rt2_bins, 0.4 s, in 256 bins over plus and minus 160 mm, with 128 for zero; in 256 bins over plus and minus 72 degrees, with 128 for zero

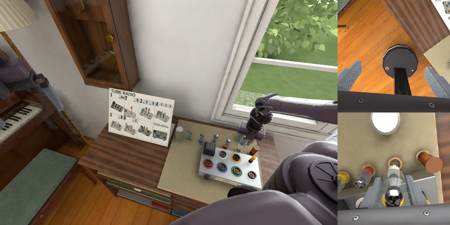R 307 -610 124, 0 0 -100, -82 -58 0, 40. L 494 136 549, 0 0 -100, 0 -100 0, 110. Base. Head -29 46. Camera 126 -43 798, 61 -33 -72, -48 -88 0

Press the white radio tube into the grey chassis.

0 134 185 152 128 128 128 194 128 128 128 128 128 128 0 128 128 128 128 128
